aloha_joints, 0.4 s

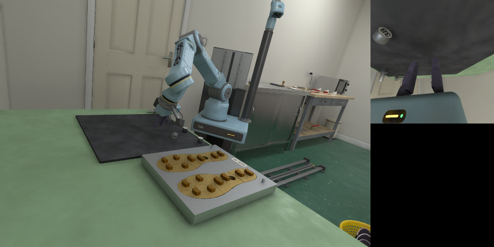R joints 27 53 38 79 -79 87 106, 648 -130 68, -9 -36 -93, 97 -26 0, 29. Torso joints 402. Camera 1356 172 336, -92 -25 -31, -31 94 17
[0.465, 0.928, 0.669, 1.378, -1.383, 1.511, 1.843, 0.40, 0.402]

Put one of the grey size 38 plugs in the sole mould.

[0.398, 0.959, 0.579, 1.284, -1.333, 1.748, 2.093, 0.40, 0.401]
